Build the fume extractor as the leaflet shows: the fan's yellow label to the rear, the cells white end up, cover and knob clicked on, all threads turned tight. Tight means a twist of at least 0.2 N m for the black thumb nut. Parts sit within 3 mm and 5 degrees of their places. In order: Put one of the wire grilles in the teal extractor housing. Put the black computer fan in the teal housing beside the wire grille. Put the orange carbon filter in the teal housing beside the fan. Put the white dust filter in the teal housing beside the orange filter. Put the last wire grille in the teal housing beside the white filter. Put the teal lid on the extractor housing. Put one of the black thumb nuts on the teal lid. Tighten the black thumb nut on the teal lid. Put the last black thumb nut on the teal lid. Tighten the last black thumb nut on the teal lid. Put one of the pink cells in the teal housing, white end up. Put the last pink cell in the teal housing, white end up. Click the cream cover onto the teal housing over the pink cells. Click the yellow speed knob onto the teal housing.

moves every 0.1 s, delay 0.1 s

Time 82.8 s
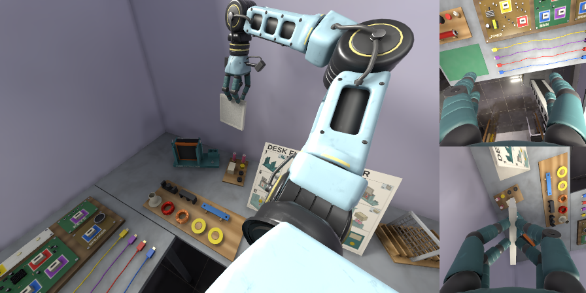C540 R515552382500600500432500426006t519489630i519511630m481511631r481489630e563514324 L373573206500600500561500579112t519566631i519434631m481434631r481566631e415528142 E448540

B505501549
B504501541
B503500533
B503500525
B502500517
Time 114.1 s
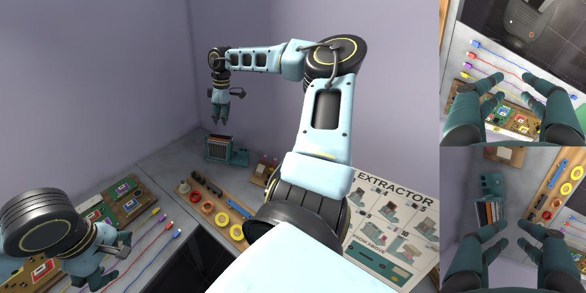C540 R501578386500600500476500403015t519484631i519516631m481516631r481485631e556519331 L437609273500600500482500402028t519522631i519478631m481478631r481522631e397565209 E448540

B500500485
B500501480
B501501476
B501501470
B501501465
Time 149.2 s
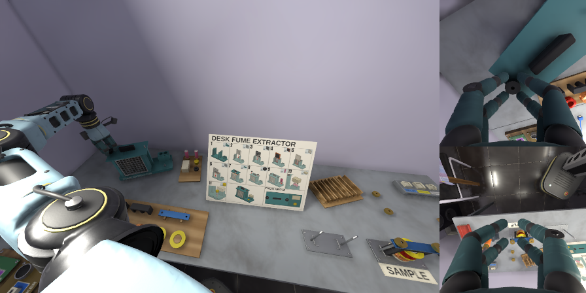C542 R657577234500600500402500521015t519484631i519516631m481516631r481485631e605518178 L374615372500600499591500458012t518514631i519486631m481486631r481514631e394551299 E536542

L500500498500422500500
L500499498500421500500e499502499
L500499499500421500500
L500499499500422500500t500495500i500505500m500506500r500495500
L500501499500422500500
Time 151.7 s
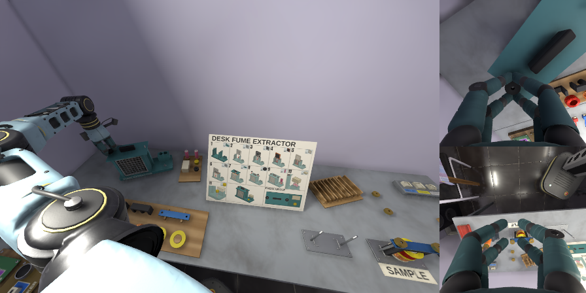C542 R657577235500600500402500521015t519484631i519516631m481516631r481485631e605518178 L374616372500600500576500436000t519505630i519494630m481495630r481506630e394552298 E536542

L500499500500579500500
L500498499500579500500
L500498499500579500500e499504501
L501498499500578500500
L501498499500578500500
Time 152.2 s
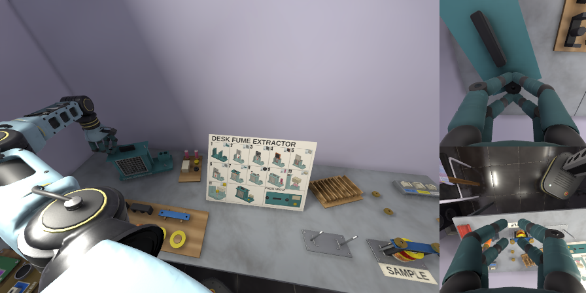C542 R657577235500600500402500521015t519484631i519516631m481516631r481485631e605518178 L374616372500600500476500403000t519505630i519494630m481498629r481504630e394552298 E536542

L500498499500578500500
L500499499500579500500
L500499499500579500500
L500498499500579500500r500483491
L500498499500578500500
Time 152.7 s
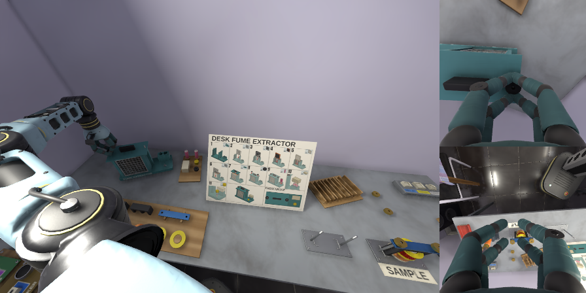C542 R657577234500600500402500521015t519484631i519516631m481516631r481485631e605518178 L374616372500600500403500478000t520503629i519496630m481498629r481505630e393552298 E536542

L500498499500578500500i500516491m500514492r500484491
L500498499500579500500t499496497i500510494m500508495r500490494
L500498499501575500500t499505501i500499499m500497500r500501499e499503499
L500498499501554500500t499511502i500491501m500489502r500509501
L500498499501530500500t499512503i500489502m500488503r500510502
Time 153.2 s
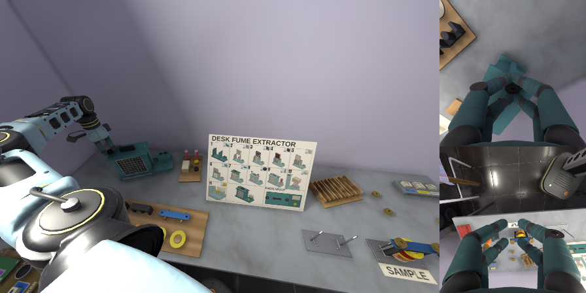C542 R657577235500600500402500521015t519484631i519516631m481516631r481485631e605518178 L374616371500600500428501569000t519502629i519496630m481498629r481504630e394552298 E536542

Lt499511502i500490502m500487503r500511502
Lt500505501i500492501m500490502r500505501
Lt500501500i500497500m500497500r500502500
Li500501500m500501500
L499499499500487500500t500498500r500499500
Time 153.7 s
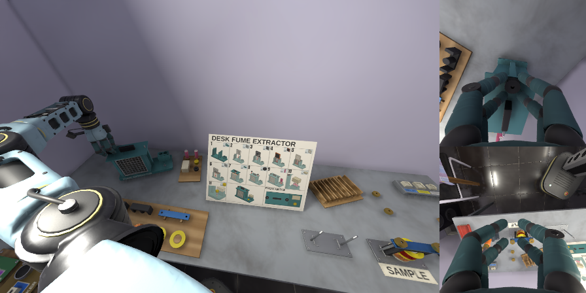C542 R657577234500600500402500521015t519484631i519516631m481516631r481485631e605518178 L374615371500600500458500591016t519516632i519484631m481484632r481515631e393553298 E536542

L500499499500463500500
L500498499500441500500
L500498499500429500500
L500498499500424500500
L500499499500422500500
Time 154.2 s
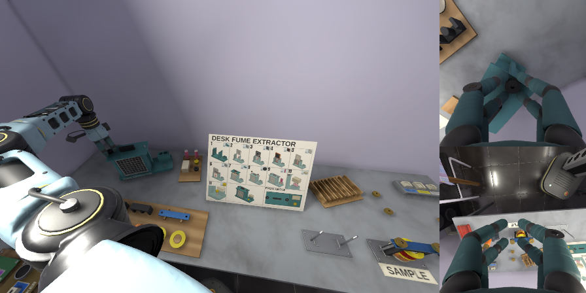C542 R657577234500600500402500521015t519484631i519516631m481516631r481485631e605518178 L374615371500600500418500557012t519514631i519486631m481486632r481514631e393552298 E536542

L500499499500422500500
L500500499500422500500e500501501
L500500499500422500500
L500499499500422500500
L500499499500421500500
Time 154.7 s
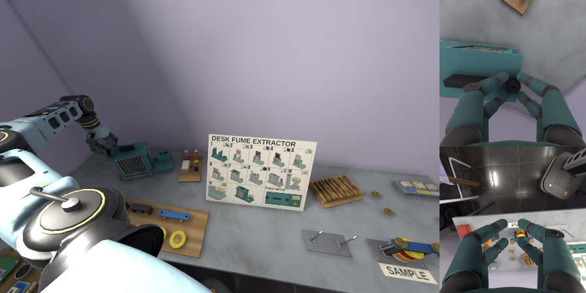C542 R657577234500600500402500520015t519484631i519516631m481516631r481485631e605518178 L374615372500600500412500453012t519514631i519486631m481486632r481514631e394552298 E536542

L500499499500421500500
L500499498500421500500
L500499498500422500500
L500499499501422500500e499502499
L500499499501422500500
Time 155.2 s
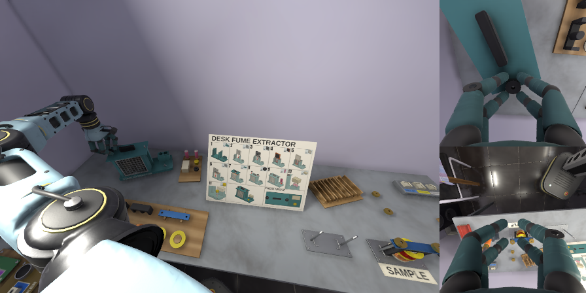C542 R657577234500600500402500521015t519484631i519516631m481516631r481485631e605518178 L374615371500600499503499400012t519514631i519486631m481486632r481514631e394552298 E536542

L500499499501422500500
L499500498500421500500
L500499499500421500500
L500499499500421500500
L500499499500422500500
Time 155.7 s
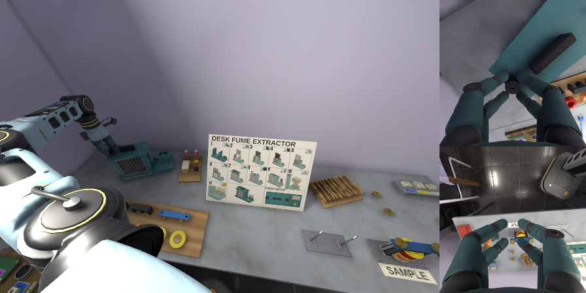C542 R657577234500600500402500521015t519484631i519516631m481516631r481485631e605518178 L374615371500600500591500458012t519514631i519486631m481486632r481514631e394552298 E536542

L500499499500422500500
L500499499500422500500
L500499499500422500500e500501499
L500500498500422500500t500494500i500506500m500506500r500495500
L500501498500421500500
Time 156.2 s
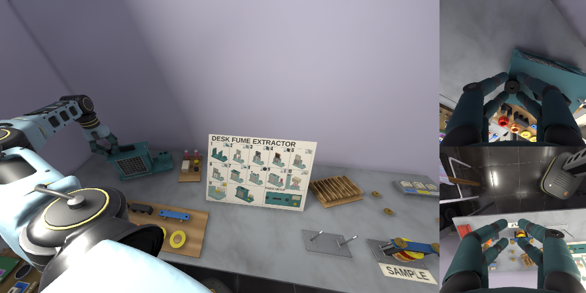C542 R657577234500600500402500521015t519484631i519516631m481516631r481485631e605518178 L374615372501600500578500562012t519514631i519486631m481486632r481514631e394551299 E536542

L500501498500434501500t500494500i500506500m500507500r500495500
L500500499500458500500t500494500i500506500m500507500r500494500
Li500501500r500495500
Lt500496498i500505498m500506497r500495498
Lt500492495i500512493m500514492r500489494
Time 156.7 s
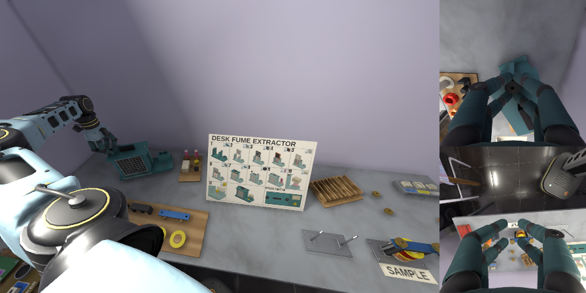C542 R657576234500600500402500521015t519484631i519516631m481516631r481485631e605518178 L374615371500600500512500599000t519507632i519492632m481492632r481508631e394550298 E536542

Lt500491495i500515492m500515491r500488493
L500499499500504500500t500489495i500516493m500516492r500486493
L500499499500525500500t500490496
L500499499500548500500
L500499499500566500500i500515493
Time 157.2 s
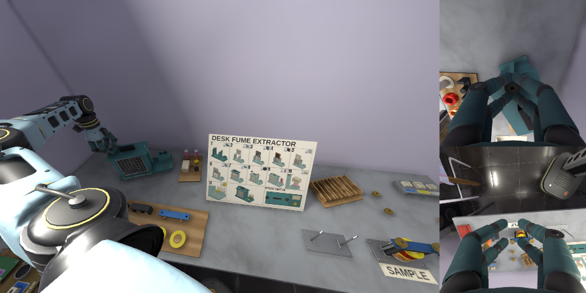C542 R657576235500600500402500521015t519484631i519516631m481516631r481485631e605518178 L374615372501600500516500599000t519505631i519493631m481494631r481506630e394551298 E536542

L500499499500574500500t499490495i500517492m500517492r500485493
L500499499501577500500t499489494i500519490m500518490r500483491
L500499499501578500500t499488494i500521489m500520489r500481490
L500499499500579500500e499504499
L500499499500579500500
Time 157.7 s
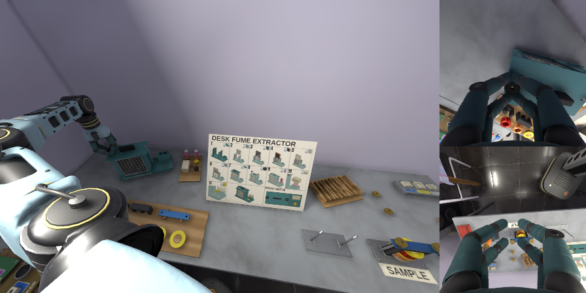C542 R657576235500600500402500521015t519484631i519516631m481516631r481485631e605518178 L374615372500600500592500540000t519504631i519493631m481495631r481506631e394551298 E536542

L500499499500579500500
L500499499500578500500
L500498499500578500500
L500498500500578500500
L500499500500579500500
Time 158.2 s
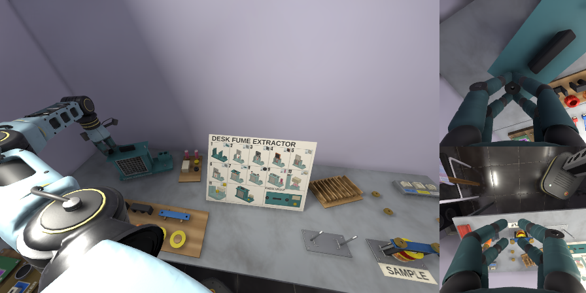C542 R657577235500600500402500521015t519484631i519516631m481516631r481485631e605518178 L374616371500600500583500445000t519504631i519493631m481495631r481506631e394552298 E536542

L500499499500579500500
L500499499500579500500
L500498499500578500500
L500498499500578500500e499504499
L500498499500578500500
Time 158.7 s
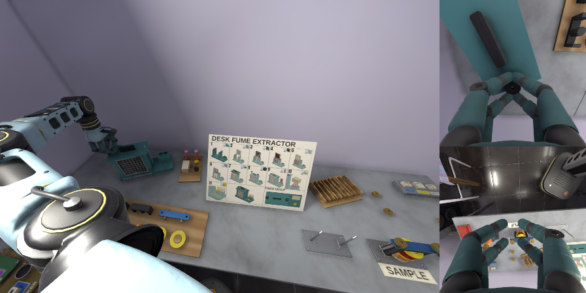C542 R657577235500600500402500521015t519484631i519516631m481516631r481485631e605518178 L374616371500600500477500403000t519504631i519494631m481495631r481506631e394552298 E536542

L500499499500579500500
L500499499500579500500
L500498499500579500500
L500498499500578500500
L500498499500578500500
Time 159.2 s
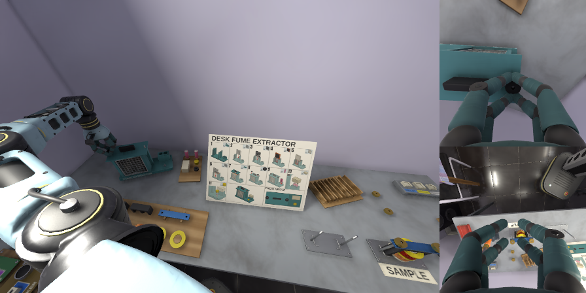C542 R657577234500600500402500521015t519484631i519516631m481516631r481485631e605518178 L374616371500600500403500478000t519504631i519494631m481498630r481504630e393552298 E536542

L500499499500578500500i500520489m500517490r500484491
L500499499500579500500t500493496i500514493m500510494r500489494
L500498499500575500500t500502499i500502498m500498499r500501499
L500498499500554500500t500509500i500494500m500490501r500509501
L500498499501530500500t499509501i500493500m500488501r500511502
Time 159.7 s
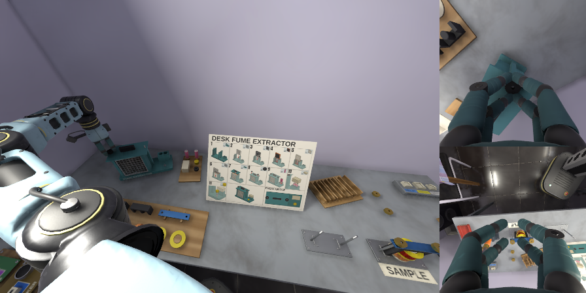C542 R657577235500600500402500521015t519484631i519516631m481516631r481485631e605518178 L374616371500600500436501577000t519505631i519493631m481497630r481504630e394552298 E536542

Lt499508501i500493500m500488502r500511502
Li500495500m500491501r500506501
L500499499500501500500t500501500i500498500m500497500r500502500
Lm500501500r500499500
Li500501500
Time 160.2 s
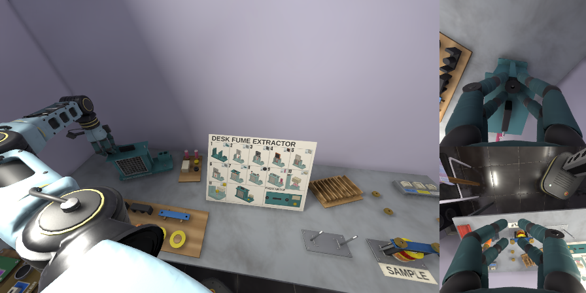C542 R657577234500600500402500521015t519484631i519516631m481516631r481485631e605518178 L374615372500600500458500591013t518514631i519485631m481484631r481515631e393552298 E536542

hold
L500499498500487500500
L500498498500463501500e499502499
L500498498500441501500
L500499499500429500500
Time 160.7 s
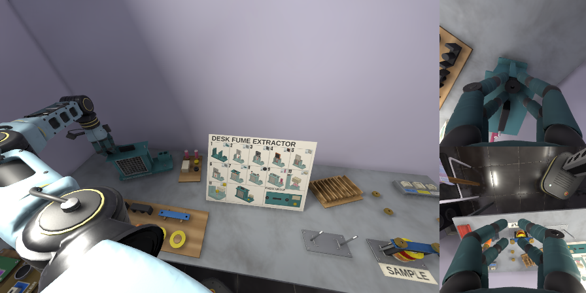C542 R657577234500600500402500521015t519484631i519516631m481516631r481485631e605518178 L374615371500600500446500584012t519514631i519486631m481486631r481514631e394552298 E536542

L500499499500424500500
L500499499500422500500
L500499499500422500500
L500499499500422500500
L500499499500421500500
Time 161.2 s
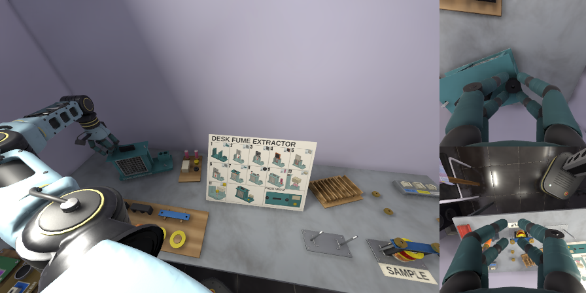C542 R657577234500600500402500521015t519484631i519516631m481516631r481485631e605518178 L374615371500600500400500495012t519514631i519486631m481486631r481514631e394552298 E536542

L500499499500421500500e500502500
L499500499500421500500
L499500499500422500500
L500499499500422500500
L500499498500422500500
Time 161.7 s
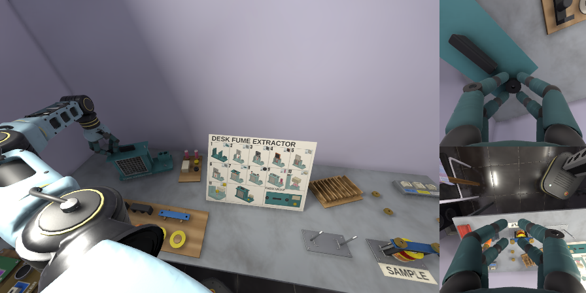C542 R657577234500600500402500521015t519484631i519516631m481516631r481485631e605518178 L374615372500600500460500408012t519514631i519486631m481486631r481514631e394552298 E536542

L500499498500422501500
L500499498500421501500
L500499499500421501500
L500499499501421500500
L500499499501422500500e499501500
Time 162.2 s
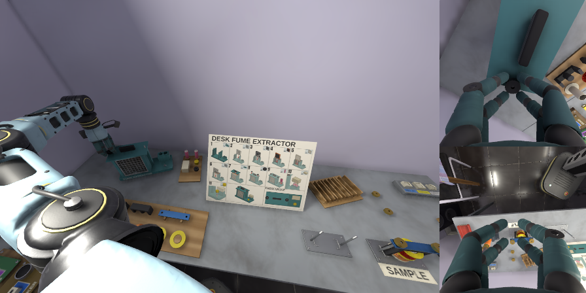C542 R657577234500600500402500521015t519484631i519516631m481516631r481485631e605518178 L374615371500600499555499416012t519514631i519486631m481486631r481514631e394552299 E536542

L500499499501422500500
L500499499500422500500
L500499499500421500500
L500499499500421500500
L500500499500422501500
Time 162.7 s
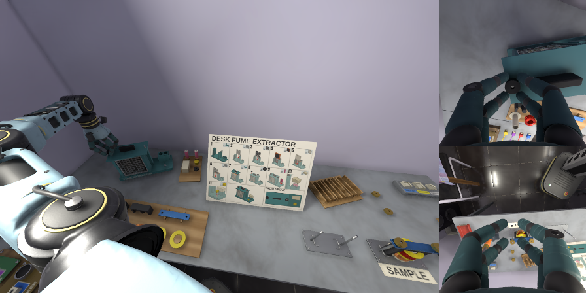C542 R657577234500600500402500521015t519484631i519516631m481516631r481485631e605518178 L374615372500600500597500523012t519514631i519486631m481486631r481514631e394551298 E536542

L500500499500422501500t500495500i500505500m500505500r500494500
L500501498500422500500e499502499
L500500498500435500500t500495500i500506500m500506500r500494500
L500500499500458500500t500494500i500506500m500506500r500494500
Lt500495500i500500499m500506500
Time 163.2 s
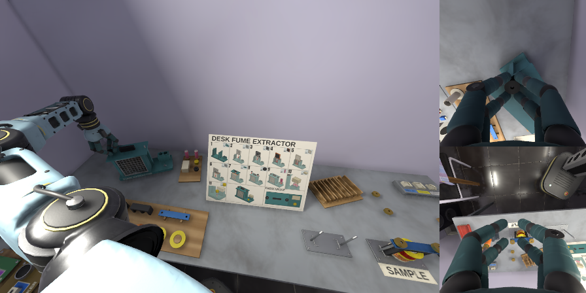C542 R657577234500600500402500521015t519484631i519516631m481516631r481485631e605518178 L374616371500600500526500597003t519510631i519490631m481490631r481509631e394551298 E536542

Lt500496498i500506497m500507497r500493497
Lt500492495i500513493m500514492r500487492
Lt500489493i500519490m500519488r500482489
L500499498501504500500t500491496i500515493m500516492r500486493
L500499498501525500500t500493497i500514494m500514493r500487494
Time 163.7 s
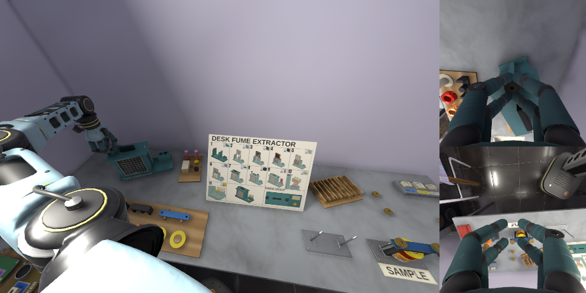C542 R657577234500600500402500521015t519484631i519516631m481516631r481485631e605518178 L374616372500600500509500600000t519505630i519493630m481493631r481505630e394552298 E536542

L500499499500548500500
L500499499500566500500r500486493
L500499499500574500500t499491496i500516492m500516492r500484492
L500499499500577500500t499490495i500518491m500518491r500483491
L500499499500578500500t500489495i500519490m500519490r500481490
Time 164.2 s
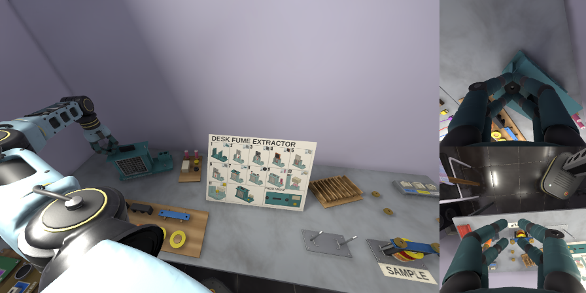C542 R657577234500600500402500521015t519484631i519516631m481516631r481485631e605518178 L374616372500600500566500575000t519505630i519494631m481493631r481505631e394551298 E536542

L500499499500579500500
L500499499500579500500
L500499499500579500500
L500499499500579499500e500503499
L500499500500578499500
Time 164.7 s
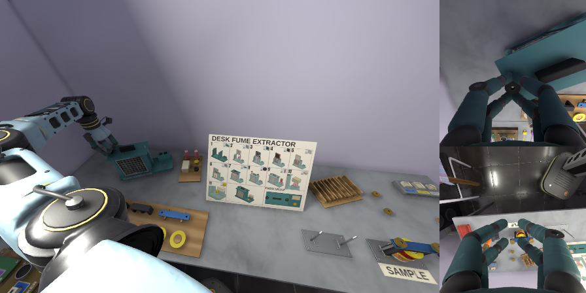C542 R657577235500600500402500521015t519484631i519516631m481516631r481485631e605518178 L374616371500600500597500475000t519505630i519494630m481494631r481505631e394551298 E536542

L500499500500578499500
L500498499500578500500
L500499499500579500500
L500499499500579500500
L500499499500579500500
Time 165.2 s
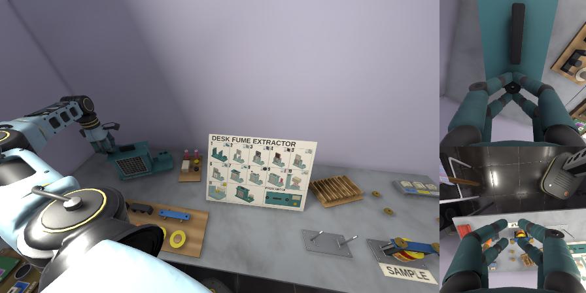C542 R657576235500600500402500521015t519484631i519516631m481516631r481485631e605518178 L374616372500600500532500405000t519505630i519494630m481494631r481505631e394552298 E536542

L500498499500578500500
L500498499500578500500
L500499499500578500500e499504499
L500499499500579500500
L500499499500579500500
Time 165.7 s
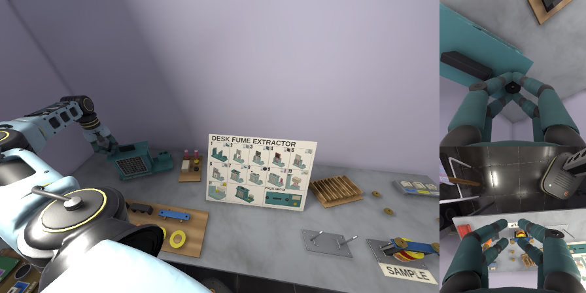C542 R657577235500600500402500521015t519484631i519516631m481516631r481485631e605518178 L374616371500600500422500437000t519505630i519494630m481494631r481505631e394552298 E536542

L500499499500579500500
L500498499500578500500
L500498499500578500500r500482490
L500498499500578500500t499494496i500512493m500512493r500488493
L500499499500575500500t499503499i500501498m500501498r500500498
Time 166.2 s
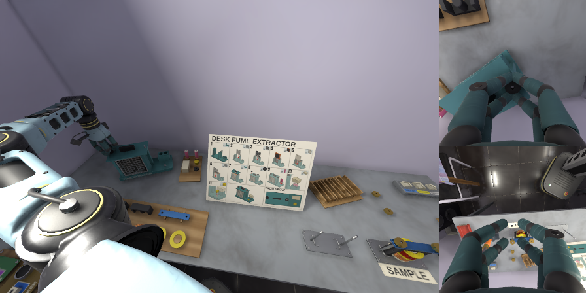C542 R657577235500600500402500521015t519484631i519516631m481516631r481485631e605518178 L374616371500600500405500532000t519505630i519494630m481494631r481505631e394553298 E536542

L500499499500554500500t499508501i500493500m500493500r500508500
L500498499500531500500t500508502i500492501m500493501r500509501
Lt500507502i500493501m500493501
Li500495501
Lt500501500i500498500m500498500
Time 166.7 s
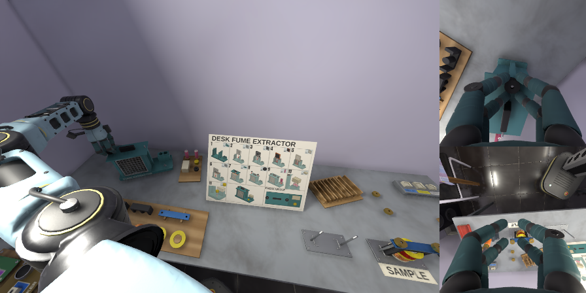C542 R657577235500600500402500521015t519484631i519516631m481516631r481485631e605518178 L374616372500600500456500590008t519512631i519488631m481489631r481512631e394552298 E536542

hold
L500499499500486500500i500501500
L500499499500463500500
L500498499501441500500e499501498
L500498499501429500500
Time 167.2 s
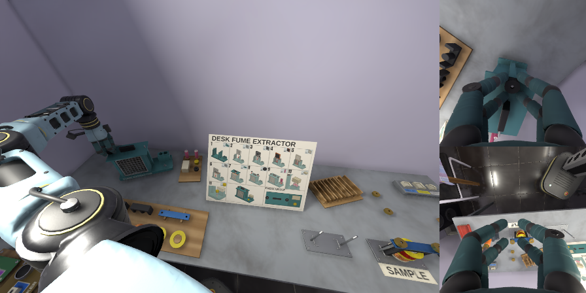C542 R657577234500600500402500521015t519484631i519516631m481516631r481485631e605518178 L374616372500600500446500584012t519514631i519486631m481486631r481514631e394552298 E536542

L500499499500424500500
L500499498500422500500
L500499499500422500500
L500499499500422500500
L500499499500422500500
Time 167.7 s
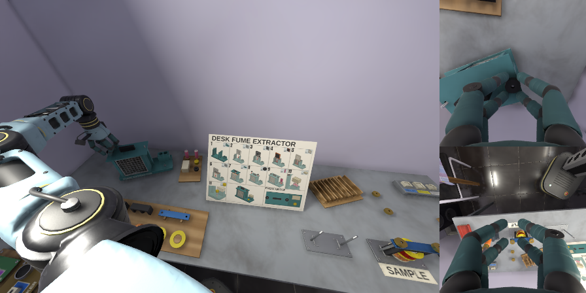C542 R657577234500600500402500521015t519484631i519516631m481516631r481485631e605518178 L374615371500600500400500495012t519514631i519486631m481486631r481514631e394552298 E536542

L500500499500421500500e500503500
L500500499500421500500
L500499499500421500500
L500499498500422500500
L500499498500422500500
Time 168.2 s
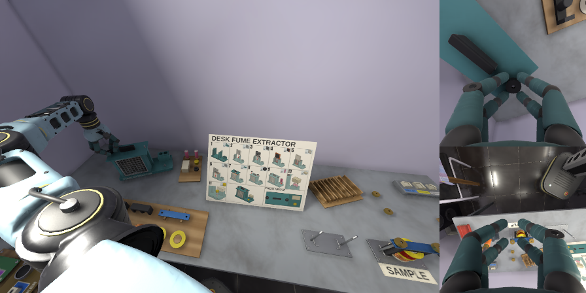C542 R657577234500600500402500521015t519484631i519516631m481516631r481485631e605518178 L374615372500600500460500408012t519514631i519486631m481486631r481514631e394553298 E536542

L500499498501422500500
L500499499501422500500
L500499499500421500500
L500499499500421500500
L500499499500421500500
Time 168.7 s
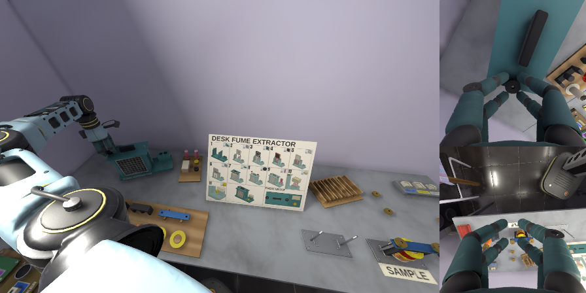C542 R657577234500600500402500521015t519484631i519516631m481516631r481485631e605518178 L374615372500600500555500416012t519514631i519486631m481486631r481514631e394552298 E536542

L500499499500422500500e500500499
L500499499500422500500
L500499499500422501500
L500500499500422501500
L500500499500422501500
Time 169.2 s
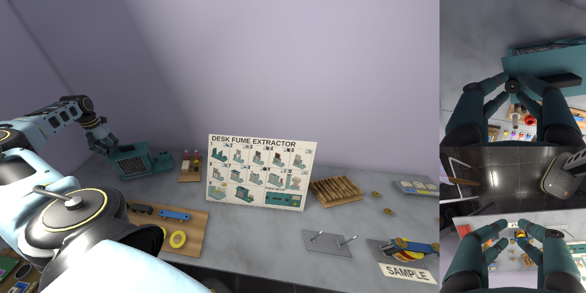C542 R657577234500600500402500521015t519484631i519516631m481516631r481485631e605518178 L374615372500600500597500523012t519514631i519486631m481486631r481514631e394551298 E536542

L500500499500421500500t500494500i500505500m500505500r500494500
L500500498500421500500e499503499
L500500498500435500500t500494500i500505500
L500500498500459500500t500494500i500505500m500505500r500494500
L500500499500480500500i500505500m500505500r500495500
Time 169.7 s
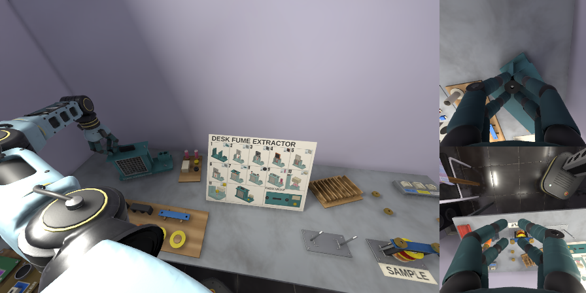C542 R657577234500600500402500521015t519484631i519516631m481516631r481485631e605518178 L374616372500600500526500597002t519509631i519490631m481490631r481509631e394552298 E536542

Li500504500m500505500
Lt500496498i500505498m500505498r500495498
Lt500491496i500512495m500511495r500488495
L500500499500504500500t500488494i500517492m500516492r500483491
L500500499500523500500i500515492m500514493r500485492
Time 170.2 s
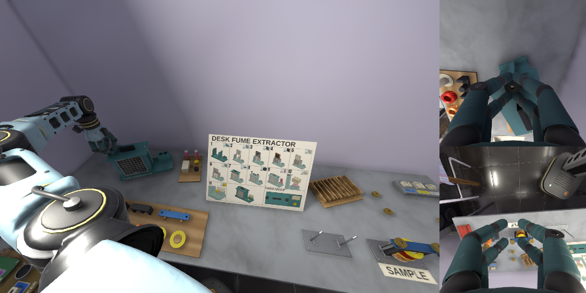C542 R657577234500600500402500521015t519484631i519516631m481516631r481485631e605518178 L374616372500600500509500600000t519506632i519493631m481493631r481506632e394552298 E536542

L500499499501545500500t500490495i500515493
L500499499501562500500i500515492m500514493r500485492
L500499499500570500500t499489495i500517492m500515493r500484492
L500499499500572500500t499488494i500518490m500517491r500482490
L500499499500573500500t499487493i500520489m500519490r500481489
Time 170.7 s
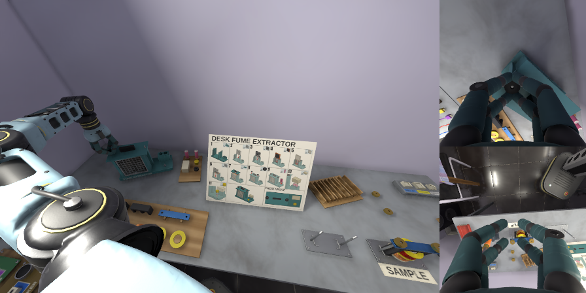C542 R657577234500600500402500521015t519484631i519516631m481516631r481485631e605518178 L374616372500600500555500584000t519504631i519493631m481494631r481505631e394552298 E536542

L500499499500573500500t500487493r500481489
L499499499500573500500t500490495i500516491m500515492r500485492
L499499499500573500500i500517490m500516491r500484491
L499499499500573499500
L500499500500573499500i500517491m500515492r500484491
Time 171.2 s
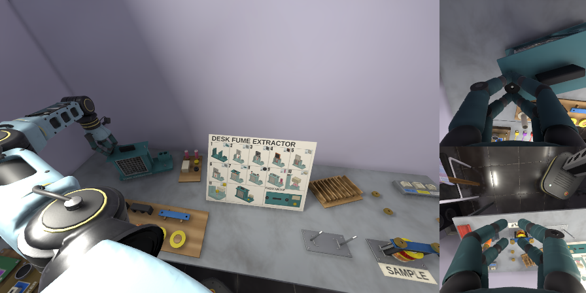C542 R657577235500600500402500521015t519484631i519516631m481516631r481485631e605518178 L374616372500600499599500486000t519502630i519495631m481496630r481503630e394552299 E536542

L500499500500573500500t499491495
L500499500500573500500i500516491r500484491e500503499
L500499500500573500500m500514492
L500499500500573500500t499490495i500517491m500515492
L500499500500573500500i500518490m500516491r500483490
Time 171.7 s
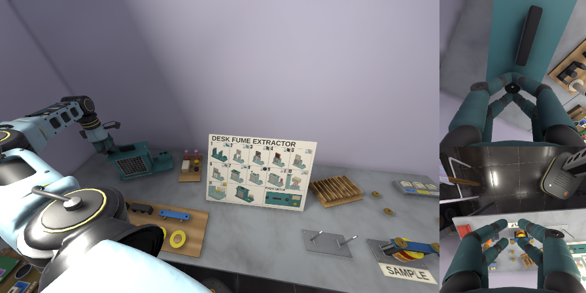C542 R657577235500600500402500521015t519484631i519516631m481516631r481485631e605518178 L374616372500600500539500408000t519502630i519496630m481496630r481503631e394552299 E536542

L500499499500573499500r500482490
L500499499500573499500i500517490m500515491r500483490
L500499499500573500500i500517491m500515492
L500498499500573500500
L500498499500573500500
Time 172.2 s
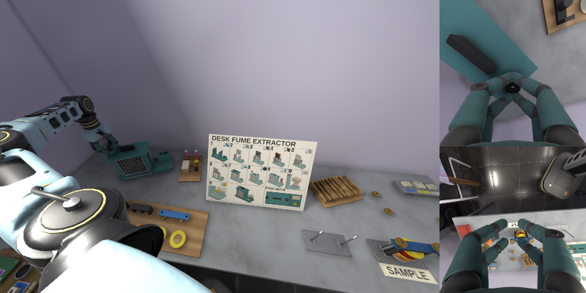C542 R657576235500600500402500521015t519484631i519516631m481516631r481485631e605518178 L374616371500600500441500419000t519502630i519496631m481497630r481504631e394552298 E536542

L500499499500569500500t499491495i500516491m500514492r500483491
L501499499500550500500t499492496m500513493r500484492
Li500516491r500484491e499504499
L501499499500511500500i500517491r500483491
hold
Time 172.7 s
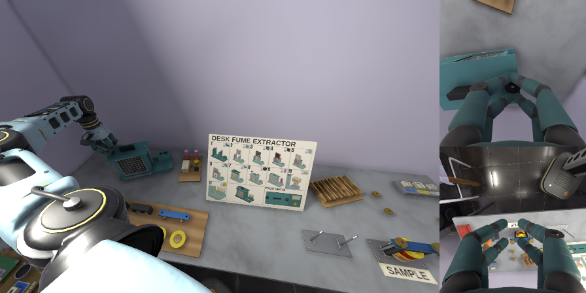C542 R657576235500600500402500521015t519484631i519516631m481516631r481485631e605518178 L374616371500600500401500488000t519501630i519494631m481497630r481505631e394552298 E536542

L500499499
hold
hold
Lt499494497i500515492m500510494r500485492
Lt499502499i500506496m500502498r500494496
Lt499510501i500496499m500492501r500505499
